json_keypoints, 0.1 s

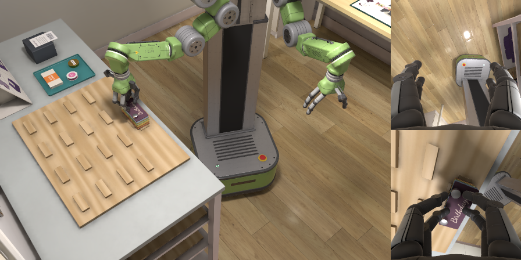R 205 -527 91, 0 0 -100, -75 67 0, 26, tips 18 -21 146, 18 21 146, -18 21 146, -18 -21 146. L 394 235 98, 0 0 -100, 0 -100 0, 126, tips 18 74 147, 18 -74 147, -18 -74 147, -18 74 147. Base. Camera 1410 -466 1285, -64 11 -76, 20 98 -2
{"right": {"points": [205.4, -526.9, 210.8, 222.0, -542.4, 90.8, 187.8, -511.8, 90.9], "thumb": [18.4, -21.1, 146.2], "index": [18.4, 20.9, 146.4], "middle": [-18.4, 20.6, 146.5], "ring": [-18.4, -20.6, 146.5]}, "left": {"points": [394.6, 234.6, 218.3, 394.4, 161.8, 98.2, 394.5, 307.9, 98.4], "thumb": [18.4, 74.0, 146.6], "index": [18.4, -74.1, 146.5], "middle": [-18.4, -74.1, 146.5], "ring": [-18.4, 74.1, 146.5]}, "base": [0.0, 0.0, 0.000]}

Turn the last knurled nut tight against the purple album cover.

{"right": {"points": [198.4, -522.5, 211.2, 220.3, -528.5, 91.1, 175.5, -517.0, 91.3], "index": [18.4, 20.7, 146.5], "middle": [-18.4, 20.2, 146.6], "ring": [-18.4, -20.7, 146.5]}, "left": {"points": [394.4, 234.4, 218.5, 394.3, 161.5, 98.4, 394.4, 307.6, 98.6]}}
